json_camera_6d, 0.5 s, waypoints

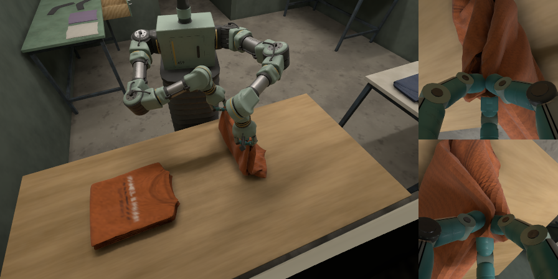R 78 -157 993, 48 38 79, 80 -56 -21, 4, tips 0 -12 145, 2 4 146, -13 3 143. L 162 12 859, 26 51 82, -90 44 1, 3, tips 0 5 145, 6 -7 147, -12 -5 143. Base. Camera 893, -2 -61 -79
{"right": {"position": [0.078, -0.157, 0.993], "rotation": [-0.359, -0.734, 0.577, 0.800, -0.560, -0.215], "gripper": 0.004, "thumb": [0.000, -0.012, 0.145], "index": [0.002, 0.004, 0.146], "middle": [-0.013, 0.003, 0.143]}, "left": {"position": [0.162, 0.012, 0.859], "rotation": [0.358, 0.740, -0.570, -0.898, 0.440, 0.006], "gripper": 0.003, "thumb": [0.000, 0.005, 0.145], "index": [0.006, -0.007, 0.147], "middle": [-0.012, -0.005, 0.143]}, "base": [0.000, 0.000, 0.000]}

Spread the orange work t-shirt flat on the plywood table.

{"right": {"position": [0.138, -0.225, 0.960], "rotation": [-0.359, -0.738, 0.571, 0.834, -0.528, -0.158], "gripper": 0.026, "thumb": [0.000, 0.013, 0.128], "index": [-0.029, -0.017, 0.113], "middle": [0.015, -0.009, 0.121]}, "left": {"position": [0.221, -0.054, 0.825], "rotation": [0.358, 0.749, -0.557, -0.899, 0.439, 0.012], "gripper": 0.029, "thumb": [0.000, -0.019, 0.126], "index": [-0.027, 0.016, 0.113], "middle": [0.014, 0.008, 0.122]}, "base": [0.000, 0.000, 0.000]}
